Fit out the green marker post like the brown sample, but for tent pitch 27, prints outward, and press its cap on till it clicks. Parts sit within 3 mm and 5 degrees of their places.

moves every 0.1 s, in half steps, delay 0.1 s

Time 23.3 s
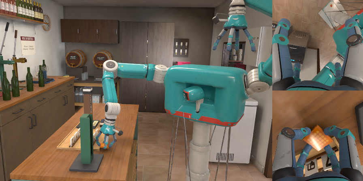C512 R462633532481598498403481484044t500472622i526500623m500530622r473500623e464534589 L600498474500600500418500558126t500573623i573500623m500427623r427500623e662480462

R500472500
R502464500
R500442498
R497420496500504500500e506454517
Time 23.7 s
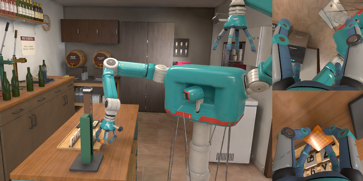C512 R462625532481598498403481484044t500472622i526500623m500530622r473500623e464530591 L600498474500600500418500558126t500573623i573500623m500427623r427500623e662480462

R490404485498520498500
R484398472497538496500
R479400461495548493500
R475402456495552491500
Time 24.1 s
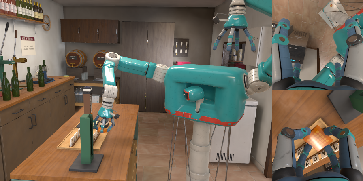C512 R459605526483599500402483508044t500472622i526500623m500530622r473500623e466521592 L600498474500600500418500558126t500573623i573500623m500427623r427500623e662480462

R474402454495554491500
R472402454495556493500
R472402454495556493500e511472463
R474402454495554493500e513470459
